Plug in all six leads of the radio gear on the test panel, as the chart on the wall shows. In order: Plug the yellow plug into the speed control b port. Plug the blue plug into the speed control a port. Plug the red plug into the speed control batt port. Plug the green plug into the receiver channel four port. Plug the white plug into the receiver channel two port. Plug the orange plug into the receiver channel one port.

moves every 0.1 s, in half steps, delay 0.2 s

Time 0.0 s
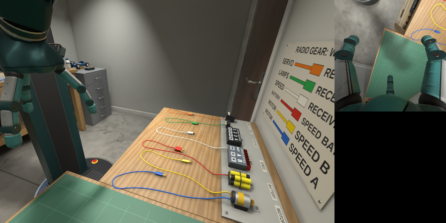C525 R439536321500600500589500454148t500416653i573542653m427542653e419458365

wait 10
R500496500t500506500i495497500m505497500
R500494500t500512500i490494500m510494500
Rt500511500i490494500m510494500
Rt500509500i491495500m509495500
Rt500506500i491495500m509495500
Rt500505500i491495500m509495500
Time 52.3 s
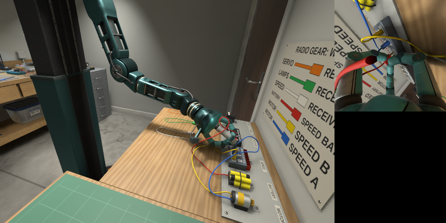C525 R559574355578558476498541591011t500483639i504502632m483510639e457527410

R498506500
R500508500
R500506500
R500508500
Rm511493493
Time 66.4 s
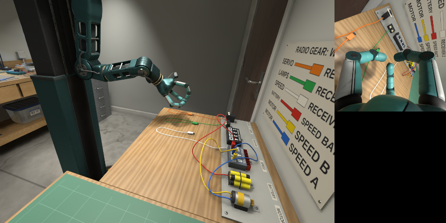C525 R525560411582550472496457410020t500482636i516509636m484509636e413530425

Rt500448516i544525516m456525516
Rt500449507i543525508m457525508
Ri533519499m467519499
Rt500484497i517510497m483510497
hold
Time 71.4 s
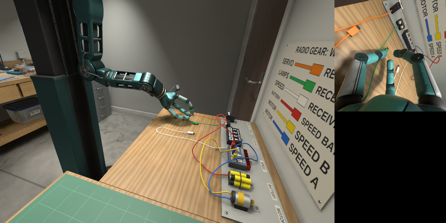C525 R529575410582550472496457410020t500482652i515509652m484509652e417530425

hold
R500502500
hold
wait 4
R505504497
R512510494
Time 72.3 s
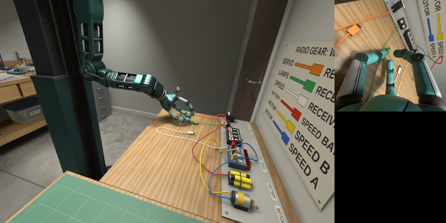C525 R529577409582550472496457410020t500482652i515509652m484509652e417531424

R520516492502500502500
R525522491
R523520491500500500500
R513516495
R505510497
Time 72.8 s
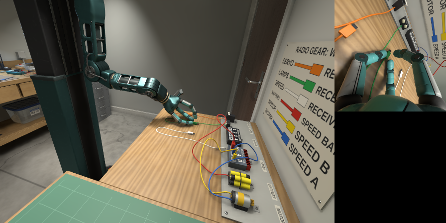C525 R533581408582551472496457410020t500482652i515509652m484509652e422531423

hold
Rt500502501i496498500m504498500
hold
Rt500503501i496498500m504498500
Rt500500501i498499499m502499499
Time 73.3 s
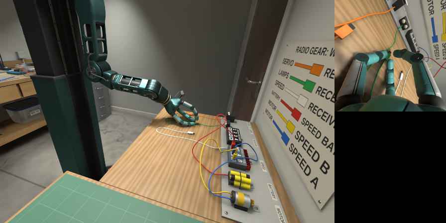C525 R535582407582550472496457410014t500485652i513508653m487508653e424531423

R500504500t500501500i498499499m503498499
R500500500i498499499
R500494498
R500486498
R497478487500498502500
R488476471499496504500
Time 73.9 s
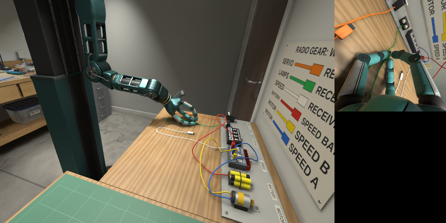C525 R535581407582550472496457410011t500486652i510506652m487507653e424531423

R481480447499492504500
R476490425500486502500
R475498419500484498500
R477506427501486496500
R485512449500492498500
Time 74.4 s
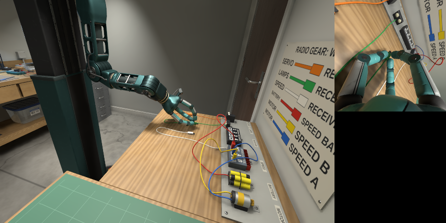C525 R531576397582552478503457410011t500485653i510506651m487507653e426532424

R492516472
R496518491
R498516498
R500512500
hold
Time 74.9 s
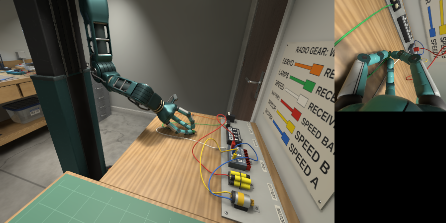C525 R527579386585551484508457410011t500485653i510506651m488507653e431532421

hold
hold
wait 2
Rt500505498i496498498m507496497
Rt500506497i494497497m508495495
R500494500
